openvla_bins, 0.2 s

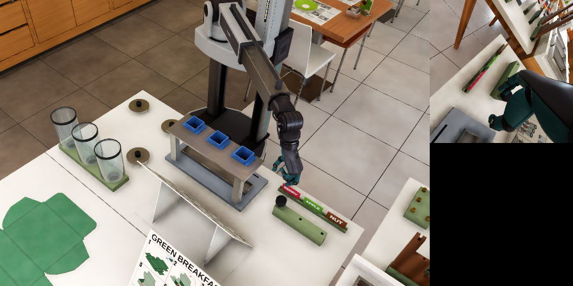R 249 121 1473, -45 59 67, 66 73 -20, 55, tips 15 13 122, 24 83 123, 7 83 123, -9 32 78, -18 32 70. Base. Camera 2067, 6 -68 -73

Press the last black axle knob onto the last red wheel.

130 139 119 121 157 132 152 128 128 128 128 128 128 128 128 128 128 128 128 128 128 128 128 128 128
